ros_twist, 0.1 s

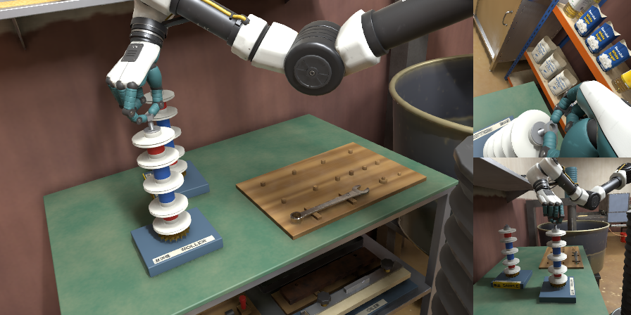R 587 -345 291, 0 0 -100, 46 89 0, 5, tips 18 32 106, 18 60 108, 7 45 63, -10 43 56, -22 42 51. Base. Camera 394 327 544, 5 -89 -46, -99 -1 -10

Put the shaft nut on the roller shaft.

twist: {linear: {x: -0.005, y: 0.002, z: 0.005}, angular: {x: 0.00, y: 0.00, z: 0.00}}
gripper: {position: 0.000}
thumb: {thumb_x: 0.000, thumb_y: 0.000, thumb_z: 0.000}
index: {index_x: 0.000, index_y: 0.000, index_z: 0.000}
middle: {middle_x: 0.000, middle_y: 0.000, middle_z: 0.000}
ring: {ring_x: 0.000, ring_y: 0.000, ring_z: 0.000}
little: {little_x: 0.000, little_y: 0.000, little_z: 0.000}
cmd_vel: {linear: {x: 0.000, y: 0.000}, angular: {z: 0.00}}
